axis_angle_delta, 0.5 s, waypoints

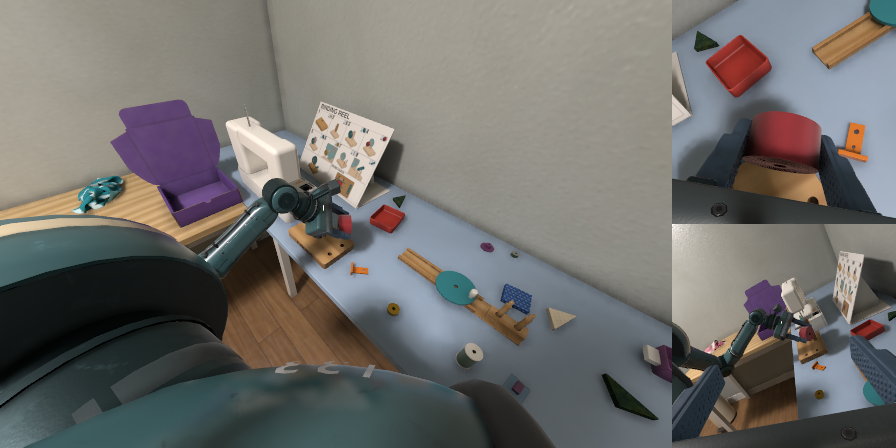R 363 -256 354, 24 97 -7, 93 -25 -27, 110. L 489 261 122, 61 -40 -68, -77 -52 -38, 56. Base. Head 32 43. Camera 100 44 537, 62 39 -68, 53 -85 0

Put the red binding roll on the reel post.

right position: 0.0 0.0 0.0; rotation: -0.06 0.93 -0.35 0.1
left position: -5.6 10.4 -2.5; rotation: -0.62 0.40 0.67 51.1; gripper: 4.6
base: 0.0 0.0 0.0
